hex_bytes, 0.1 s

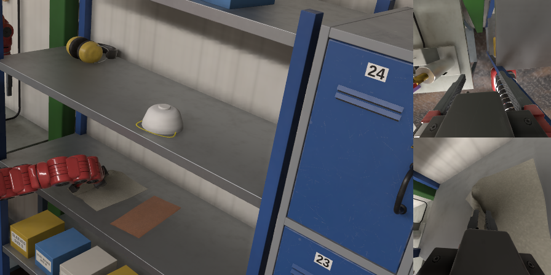R -249 1027 1697, 4 63 78, 60 61 -52, 16. L -679 821 1948, 0 100 0, 77 0 -64, 80. Camera 1057, 6 43 90, 99 -13 0

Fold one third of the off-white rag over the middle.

83B8577AB7688117A3C04800800800800800800000
